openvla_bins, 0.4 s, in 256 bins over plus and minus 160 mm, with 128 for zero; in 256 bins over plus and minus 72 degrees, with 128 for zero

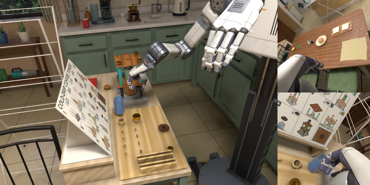R -4 -26 1073, 6 82 57, -97 -9 23, 37, tips 15 21 124, 24 73 125, 6 73 125, -10 40 66, -21 39 59. L 201 -83 520, 5 85 52, 76 -37 53, 96, tips 15 12 123, 21 -106 124, 4 -106 125, -13 -107 122, -28 -104 102. Base. Camera 773, -5 -85 -52

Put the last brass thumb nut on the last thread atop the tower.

159 191 96 128 128 128 97 128 128 128 128 128 128 128 128 128 128 128 128 128 128 128 128 128 128 128 128 128 255 128 128 128 128 128 128 128 128 128 128 128 128 128 128 128 128 128 128
